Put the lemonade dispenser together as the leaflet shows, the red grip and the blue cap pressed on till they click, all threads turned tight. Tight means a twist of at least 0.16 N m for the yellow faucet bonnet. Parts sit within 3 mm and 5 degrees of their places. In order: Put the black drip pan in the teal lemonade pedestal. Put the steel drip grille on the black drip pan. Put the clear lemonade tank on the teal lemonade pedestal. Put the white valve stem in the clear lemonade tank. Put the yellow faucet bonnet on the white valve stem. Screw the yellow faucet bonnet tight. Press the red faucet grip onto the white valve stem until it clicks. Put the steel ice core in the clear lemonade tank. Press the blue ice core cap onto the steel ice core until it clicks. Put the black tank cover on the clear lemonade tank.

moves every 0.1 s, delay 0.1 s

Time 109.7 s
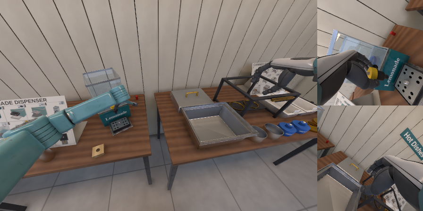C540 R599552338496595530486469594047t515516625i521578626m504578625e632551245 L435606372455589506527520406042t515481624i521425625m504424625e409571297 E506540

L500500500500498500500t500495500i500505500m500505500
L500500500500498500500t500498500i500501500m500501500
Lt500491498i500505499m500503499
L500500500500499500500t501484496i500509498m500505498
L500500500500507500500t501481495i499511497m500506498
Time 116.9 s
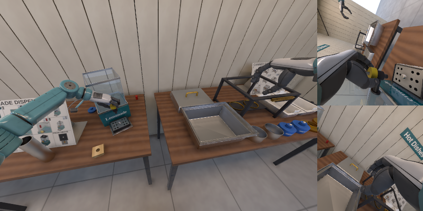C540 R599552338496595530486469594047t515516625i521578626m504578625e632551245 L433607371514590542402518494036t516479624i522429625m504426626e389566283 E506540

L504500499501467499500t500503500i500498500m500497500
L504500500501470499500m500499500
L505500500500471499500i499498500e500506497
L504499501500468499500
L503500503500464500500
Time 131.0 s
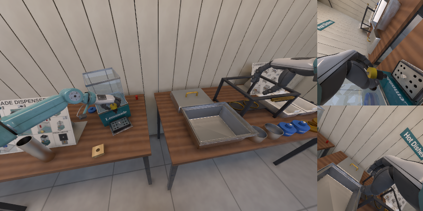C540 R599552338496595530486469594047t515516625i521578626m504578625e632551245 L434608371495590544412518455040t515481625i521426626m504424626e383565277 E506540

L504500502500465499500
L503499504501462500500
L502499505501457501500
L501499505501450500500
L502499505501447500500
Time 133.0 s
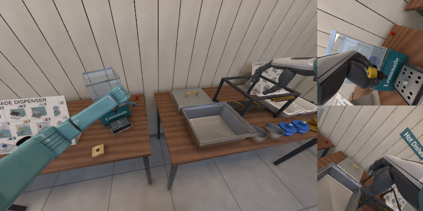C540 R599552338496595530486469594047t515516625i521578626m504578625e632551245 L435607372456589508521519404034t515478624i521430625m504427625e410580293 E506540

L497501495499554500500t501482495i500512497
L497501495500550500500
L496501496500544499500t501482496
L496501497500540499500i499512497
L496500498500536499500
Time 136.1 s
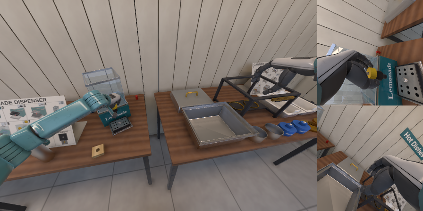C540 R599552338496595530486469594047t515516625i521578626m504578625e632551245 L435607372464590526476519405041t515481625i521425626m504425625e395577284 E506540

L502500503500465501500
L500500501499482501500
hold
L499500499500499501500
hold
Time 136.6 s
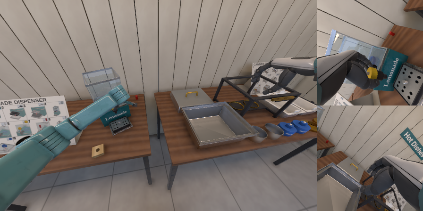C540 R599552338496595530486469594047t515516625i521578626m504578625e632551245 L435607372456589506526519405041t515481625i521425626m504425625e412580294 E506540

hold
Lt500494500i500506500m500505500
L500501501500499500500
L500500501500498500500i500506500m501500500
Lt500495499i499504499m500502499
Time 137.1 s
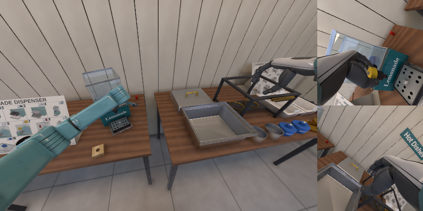C540 R599552338496595530486469594047t515516625i521578626m504578625e632551245 L435607372455589506527520406036t515478625i522429626m504427626e413580294 E506540

L500501500500498500500t502482496i499511497m500506498
Lt503472491i499518494m500511497
L500500500500498500500i499517495
L499500500500501500500t504471490i499518494
L499500498500517500500t504471490i499519494m501511497e476497489
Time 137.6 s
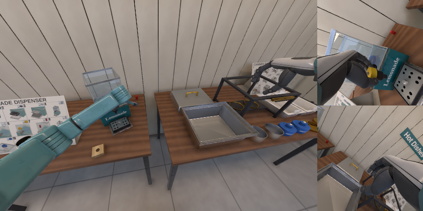C540 R599552338496595530486469594047t515516625i521578626m504578625e632551245 L435607372455589504530519407032t514476624i521430625m504427625e414580295 E506540

L498500496500536500500
L498501495500549500500
L497501495499554500500
L497501495499551500500
L497501496500545499500
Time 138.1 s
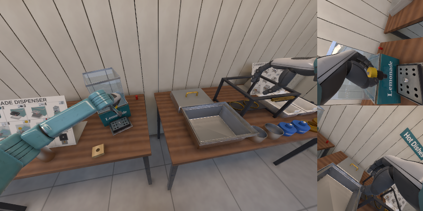C540 R599552338495595530486469594047t515516625i521578626m504578625e632551245 L435607372465589529469518407032t515476624i521431625m504428625e393576283 E506540

L497501497500540499500
L497501498500535499500
L496501499500532499500
L496501500500530499500
L496501500500531500500
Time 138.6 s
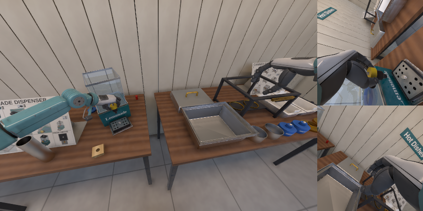C540 R599552338496595530486469594047t515516625i521578626m504578625e632551245 L434607371493590544416518449032t515476624i521431625m504427625e383566276 E506540

L496501501500536500500
L497500501500537500500
L499500500500524499500
hold
L501500500500502500500
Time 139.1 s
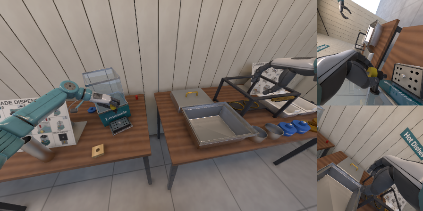C540 R599552338496595530486469594047t515516625i521578626m504578625e632551245 L433607371518589541402519501032t516476624i521430625m504427625e391568285 E506540

hold
hold
L501500499500499500500t501479494i499514496m500508498
Lt500494499i500504499m500502499
L501500500500499500500t500501500i500499500m500499500
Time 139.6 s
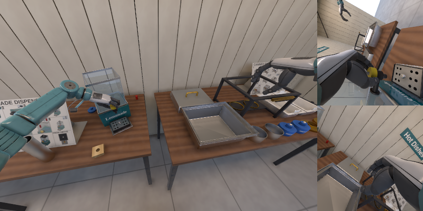C540 R599552338496595530486469594047t515516625i521578626m504578625e632551245 L433607371518589541402519502032t516476624i521430625m504427625e391568285 E506540

L501500500500496500500i500498500m500498500
L501501500500486500500t500501500i500498500m500498500e487496487
L502501499500475500500t500501500i500498500m500497500
L503500499500470500500t501503500i500496500
L504499500500472499500m500499500
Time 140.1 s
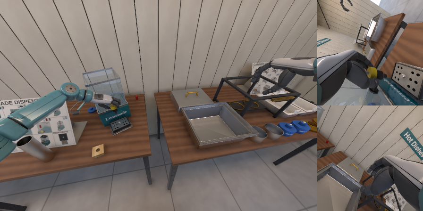C540 R599552338496595530486469594047t515516625i521578626m504578625e632551245 L433608371509590543403518483038t515479624i522427625m504425625e386567281 E506540

L503499500501483499500t500503500i500499500m500501500
Lt499501500
hold
L500500500
Lt500497500i500502500m500503500
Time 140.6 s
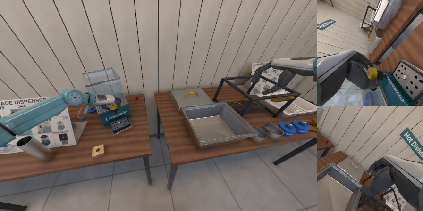C540 R599552338496595530486469594047t515516625i521578626m504578625e632551245 L434608371498589545411519458042t515482624i522425625m504425625e383565277 E506540

L500500500500499500500t500495500i500505500m500505500
Lt500495500m500505500
L500500500500498500500t500496500i500505500m500501500
Lt500501500i500505500
L500500500500498500500t500494499i499503499m500503499
Lt501482496i499509497m500507498
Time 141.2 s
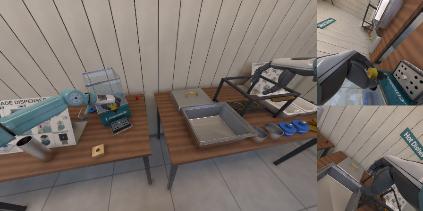C540 R599552338496595530486469594047t515516625i521578626m504578625e632551245 L434607371497589545412519456036t515480625i522430626m504427626e382564277 E506540

L499500500500498500500t502476494i499512497m500509498
L499500500500500500500i499512497
L498500500499511500500t503476493i499515496m501510497
L497501501499523500500t503473491i499518494m501512496
L496501501500531500500t502472491i500519494
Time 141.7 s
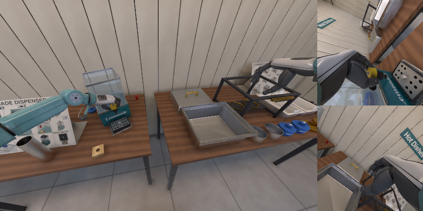C540 R599552338496595530486469594047t515516625i521578626m504578625e632551245 L434608371498590544410518460032t515476624i521431625m504428626e383565277 E506540

L496500501500534500500
L498500501500526499500
L500500500500512499500
hold
hold
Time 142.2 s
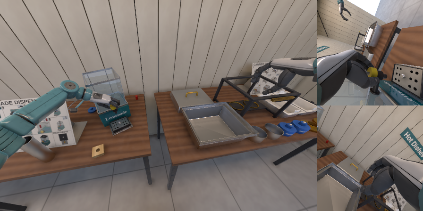C540 R599552338496595530486469594047t515516625i521578626m504578625e632551245 L433607371518590541402519502031t518476624i522431625m504428626e391567285 E506540

Lt499475492i498518495m501511497
L500500500500500499500t499488497i499508498m500505498
L500500500500499499500t500501500i501500500m500499500
L501500500500496500500i501499500
L501501499500486500500t500501500i500498500m500498500
L502501499501475500500t500501500i500498500m500498500
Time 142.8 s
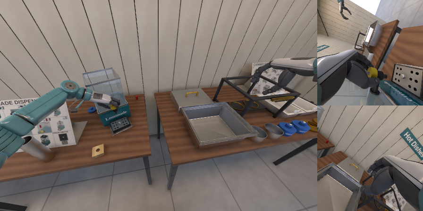C540 R599552338496595530486469594047t515516625i521578626m504578625e632551245 L433607371516590541402518499035t518478624i522429625m504427626e390567285 E506540

L503500499501471500500t500503500i500496500m500496500
L504499500501473499500
L503499500500483499500e492491494
L501499500500494499500t499501500m500501500
Li499500500
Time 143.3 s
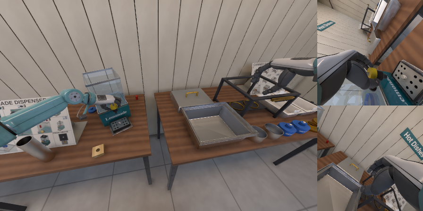C540 R599552338496595530486469594047t515516625i521578626m504578625e632551245 L434608371498589545411518459042t517481624i522425626m504423626e382564277 E506540

Lt498500500
Lt498497500i499503500m500504499
L500501500500499500500t499495500i500505500m500506499
Li500505500m500506500
L500500500500498500500t500501500i500505500m501500500
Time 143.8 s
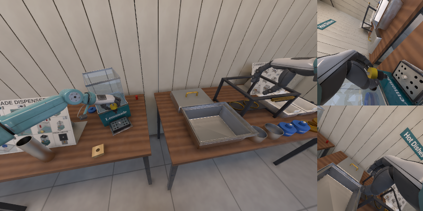C540 R599552338496595530486469594047t515516625i521578626m504578625e632551245 L434607371498589545411519458037t515480624i521427626m504427625e382564277 E506540

L500500500t500499500i500501500m500501500
L500500500500498500500t501487497i500507498m500504498
Lt502475494i499514496m500509497
L500500500500498500500t503469490i499520494m500511496
L500500500500500500500i499519494
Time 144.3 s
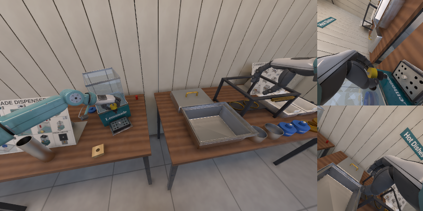C540 R599552338496595530486469594047t515516625i521578626m504578625e632551245 L434607371496589545413519455033t515478624i521430625m504428625e382563277 E506540

L498500500500511500500i499520494m501512497
L497500500500522500500
L496501501500530500500m501512496
L497501501500534500500
L498501500500527499500t498473491i500523493
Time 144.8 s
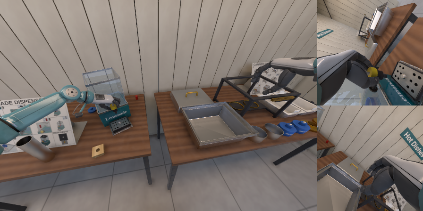C540 R599552338496595530486469594047t515516625i521578626m504578625e632551245 L433607371507590544404518478032t519475624i521429626m504428626e385565280 E506540

L500500500500514499500
L501501499t494473491m502513495
L501501499
hold
Rt500501500i500499500 Lt495475492i498520493
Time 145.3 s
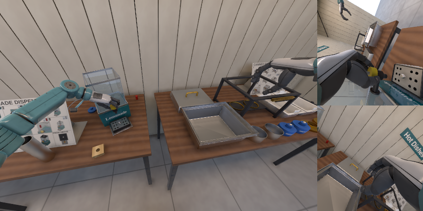C540 R599552338496595530486469594047t515516625i521578626m504578625e632551245 L433607371518590540402519501030t522475623i523430626m503428626e391566286 E506540

R502507502499501500500i500498500m500498500 L501501499501501500500t496488497i499510497m501506498
R504517506497502500500t501506499i500496499 L501501499501500500500t499500500i501500500m500499500
R507528511495504499500t500503500i500496500m500498500 L501501500501499499500t500501500i500499500
R509537514494506499500t500503500i500497500 L501501500500499499500t500501500i500498500m500498500
R510542516493506499500t500507499i499494499m500497499 L500501500500499500500t500501500i500498500m500498500
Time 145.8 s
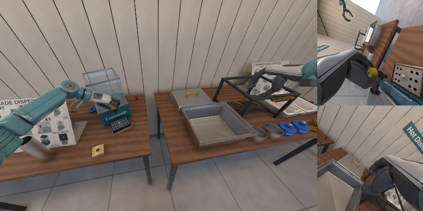C540 R601561341497597525490474596040t515520624i521574625m504576625e632553247 L433607371517589541402519500035t522478624i523429626m503427626e390566285 E506540

R511544516493506500500t500501500i500498500m500499500 L500501500500498500500t500502500i500497500m500497500
R511543516493506500500t500506499i500496499m500497500 Lt497509501i500491500m500492500
R511541515493506500500t500497501i500503501m500499501 L500500500501498500500t495510501i499492500m501494500
R509535513494506499500i500503500 L499492497501500500500t495506500m501497499
R507528510495505499500 L496482492500505500500
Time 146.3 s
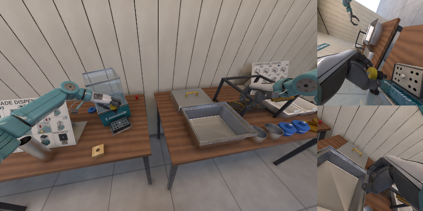C540 R607583349499599513500487599034t515523624i521571625m504573625e628560252 L433607371515589542402518497051t518486624i522420626m503419626e389567284 E506540

R504516506t500499500i500501500 L494473489499505499500t498500500
R502507502 L494470489499501499500
L496467490498495498500
L497464493497490497500e486483489
L498465496495486496500
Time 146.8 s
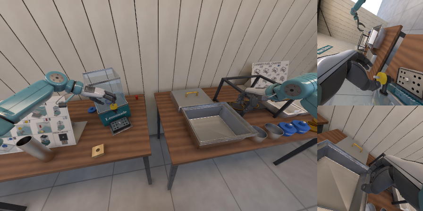C540 R609589351500600510504490599037t515521625i521573625m504573626e626562255 L431592366517590540402520496052t516487624i522420626m504420625e384562281 E506540

L499467499495483496500
L500468500495482496500
L500468500494482495500
L499468501494483495500
L499468501495483495500
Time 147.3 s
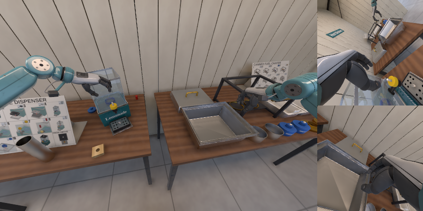C540 R609589351501600510504490599037t515521625i521573625m504573626e626562254 L430575365512593536410525465052t516487624i522420626m504420625e380554277 E506540

L500468501495482495500
L500469501494482495500
L503474501495482495500
L509482501495482495500
L510488498496482494500
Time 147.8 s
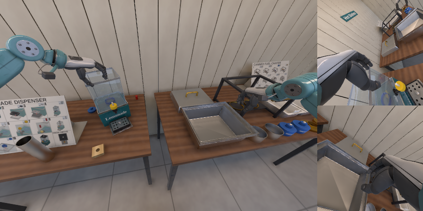C540 R609589351501600510504490599037t515521625i521573625m504573626e626562254 L431560365509595530429528436052t516487624i522420626m504420625e379548277 E506540

L506491494497483494500e496494494
L500491490498483493500e492493488
L495489488498483493500
L494490489498485494500
L495491491498488495500
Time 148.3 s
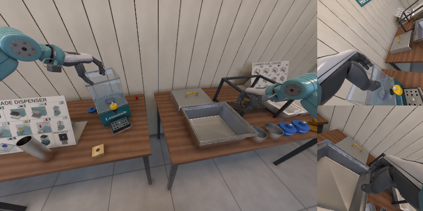C540 R609589351501600510503490599037t515521625i521573625m504573626e626562254 L432554361511595529456530416052t516487624i522420626m504420625e377545274 E506540

L497495494499492497500
hold
hold
hold
B501501501
B504504505
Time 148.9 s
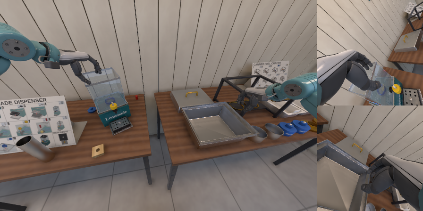C540 R609589351501600510504490599037t515521625i521573625m504573626e626562254 L430552359511595529465531412052t516487624i522420626m504420625e376544271 E506540

L500500500 B511511513
B519519523
B526526532
B532532539
B538537545
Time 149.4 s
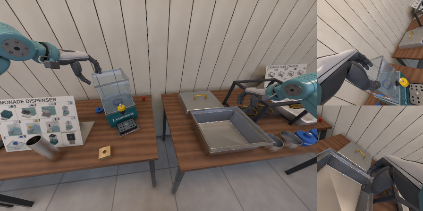C540 R608589351500600510503490599037t515521625i521573625m504573626e626562254 L431552359511595529465531412052t516487624i522420626m504420625e375544272 E506540

B542542550
B544545554
B545548557
B546549559
B546548558
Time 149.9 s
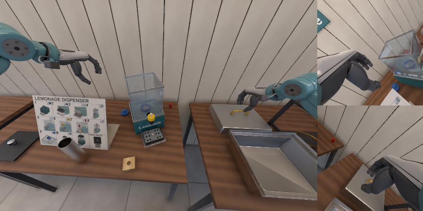C540 R608589351500600509503491599037t515521625i521573625m504573626e626562254 L431552359511595529465531412052t516487624i522420626m504420625e375544271 E506540

B545546555
B542543552
B538539547
B533534541
B528528534
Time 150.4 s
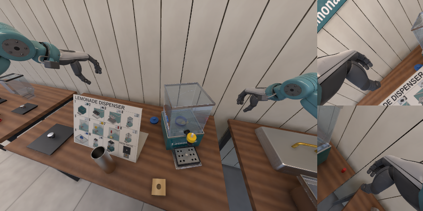C540 R609589351501600509504491600037t515521625i521573625m504573626e626562254 L431552359511595529465531412052t516487624i522420626m504420625e376544271 E506540

B522521527
B514514518
B507506508
hold
hold
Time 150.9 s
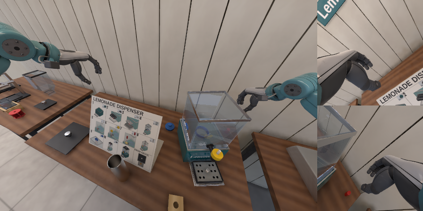C540 R609589351501600509504491600037t515521625i521573625m504573626e627562254 L431553359512595528465531412052t516487624i522420626m504420625e376544271 E506540

hold
hold
hold
hold
R508504507497503500500
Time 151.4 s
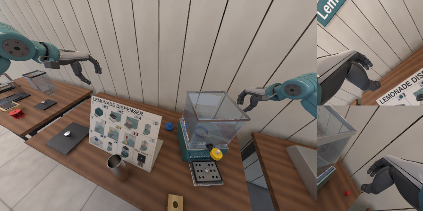C540 R609589351501600510504490599037t515521625i521573625m504573626e626562254 L431552359511595529465531412052t516487624i522420626m504420625e376544272 E506540

R514511513494506501500
R513526513494505501500
R509540508496503500500
R505549504498502500500
R503550503499502500500
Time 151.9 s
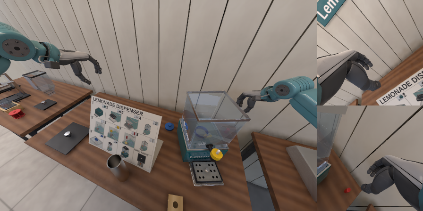C540 R614599355500600502510498599037t515521625i521573625m504573626e622565259 L431552359511595529465531412052t516487624i522420626m504420625e376544271 E506540

R502550503
R502547502500501500500
R502539501
R501531501500501499500
R500525501
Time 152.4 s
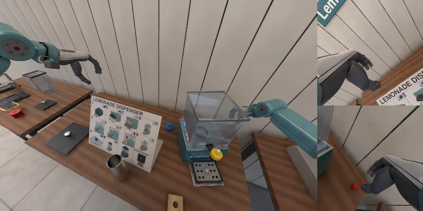C540 R615624356499600500512500599037t515521625i521573625m504573626e618574260 L431552359511595529465531412052t516487624i522420626m504420625e376544272 E506540

R500520500500500500500
R501512500
hold
R500500500
hold
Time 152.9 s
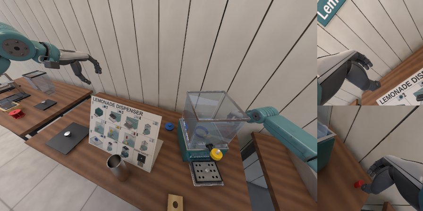C540 R615632356500600500513500599037t515521625i521573625m504573626e616577260 L431552359511595529465531412052t516487624i522420626m504420625e376544272 E506540

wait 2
R500511499
R500523498
R499528499499500500500
R500526500e493506504
R500522500e494504503
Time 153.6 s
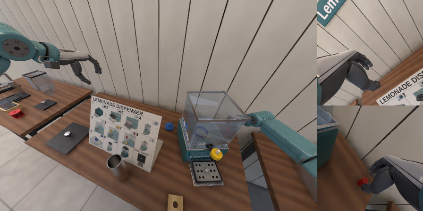C540 R615640356500600500513500599037t515521625i521573625m504573626e614580261 L431552359511595529465531412052t516487624i522420626m504420625e376544272 E506540

R500517500
R500510500
hold
hold
hold
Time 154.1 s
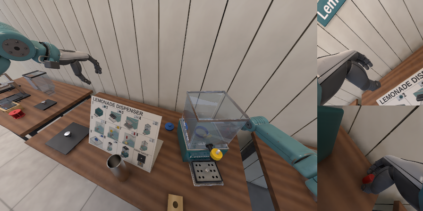C540 R615647356500600499513501599037t515521625i521573625m504573626e612582262 L431552359511595529465531412052t516487624i522420626m504420625e376544272 E506540

Rt500506500i500495500m500494500 Lt500495500i499505500m500505500
hold
Ri500495500m500494500 Lt500495500i500505500m500505500
Rt500505500i500495500m500494500 Lt499496500i500506500m500505500
Rt500505500i500495500m500494500 Lt499496500i500506500m500505500
Rt500505500i500495500m500494500 Lt500496500i500506500m500505500
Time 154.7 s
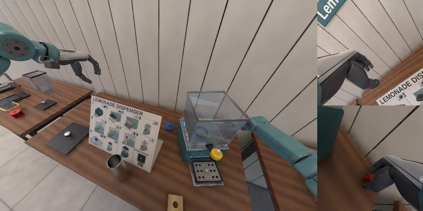C540 R615647356500600499513501599022t515528625i521566626m504565626e612582262 L431552359511595529465531412039t515481624i521427626m504427625e376544272 E506540

Rt500505500i500495500m500494500 Lt500496500i500507500m500505500
Rt500500499i500494500m500499500 Lt500496500i500507500m500505500
Rt500503499i500499500m500498499 Lt500495500i500507500m500505500
Rt500511497i500496498m500496498 Lt500495500i500507499m500505500
Rt501518495i499492497m500494498 Lt500495500i500507499m500505500
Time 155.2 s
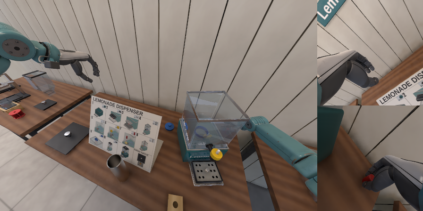C540 R615647356500600499513501599017t515530625i521561626m504561626e612582262 L431552359511595529465531412024t515475625i521438626m504435625e376544272 E506540

Rt501516496 Lt500495500i500506500m500505500
Rm501494497 Lt500495500i500504500m500505500
Rt501514496i500491497m501493497 Lt500495500i500505500m500505500
Lt500495500i500506500m500505500
Lt500495500m500505500
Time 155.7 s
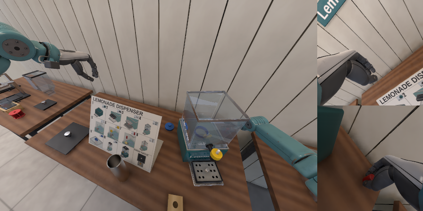C540 R615647356500600499513501599014t516532625i521561625m504561626e612582262 L431552359511595529465531412008t515467625i521446626m504443625e376544272 E506540

Lt500494500m500505500
Lt500494500m500505500
R500493500 L508500499t500494500
R499481499 L521501497499501500500t500497499i500502499m500501499
R500469499500498500500 L535501495t500492497i500505498m500503499
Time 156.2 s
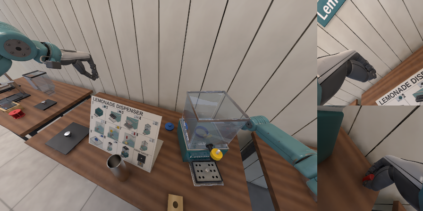C540 R615645356500600499513501599014t516532625i522561625m504561626e612581262 L433552358511595529465531412000t515460625i521449626m504449625e376544272 E506540

R500461497500496500500 L546501494499501501500t501492497i499506498
R498454496500495500500 L552502493499502501500t500496499i499503499m500501500
R497449494500493500500 L554502493
R496445493500492500500t501516495i499491497 L554502493498502500500i500503499e527497530
R496445493500492500500t501518494i499489496m501492497 L554502493t501496499i500501499e529495529
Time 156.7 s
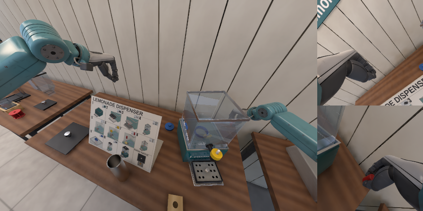C540 R614622354500600500504500600014t516532625i522561625m504561626e620574258 L458553355511596526462529412000t514460625i521451625m504451625e385545285 E506540

R496445493500492501500t502520493i499488496m501491496 L553502492499502501500t501496499
R496445493500492501500 L553502492499502501500
R496445493499491500500 L554501493498502500500t501497499i501500500
R496445493499491500500t501516495i499490497m500492497 L554501493498502500500
R496445491500491500500t501518494i499489496e504477504 L553502493499502501500i500499500
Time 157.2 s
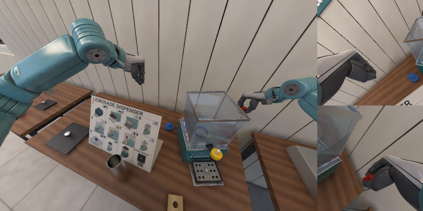C540 R612593350501600500488500599013t516532624i522561625m504561626e625563257 L486554351511597523459525412000t514461625i521452625m504451625e403543300 E506540

R495446488500490500500t501514496i499492497m500493497e504477502 L553502492i500499500
R492449483500488500500 L554502492499502500500
R488454476500486501500 L554502493499502500500e547493512
R485461469500483500500t501515495 L553502493499502501500e546490508
R483469464499481500500t501517494i499490497 L553501493499502501500
